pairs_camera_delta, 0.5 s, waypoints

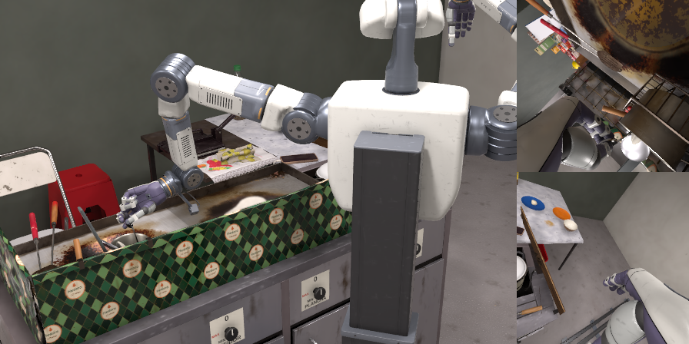R 578 -399 1894, 4 91 41, 31 -40 86, 96, tips 15 -12 123, 21 106 124, 4 106 125, -13 107 122, -28 104 102. L -351 133 1696, -36 48 -80, 84 -21 -50, 0, tips 14 -39 124, 23 -51 126, 5 -52 124, -10 -43 56, -22 -42 51. Base. Camera 1236, -4 -91 -41

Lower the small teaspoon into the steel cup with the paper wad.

R: position x=+0 y=+0 z=+0 | L: position x=+2 y=+7 z=+3 rotation rx=+0.1 ry=+0.1 rz=+0.0 thumb thumb_x=+1 thumb_y=-6 thumb_z=-2 index index_x=-1 index_y=+4 index_z=-2 middle middle_x=+0 middle_y=+2 middle_z=-1 ring ring_x=+0 ring_y=+1 ring_z=+0 little little_x=+0 little_y=+0 little_z=+0 | base forward=+0 left=+0 turn_left=+0.0
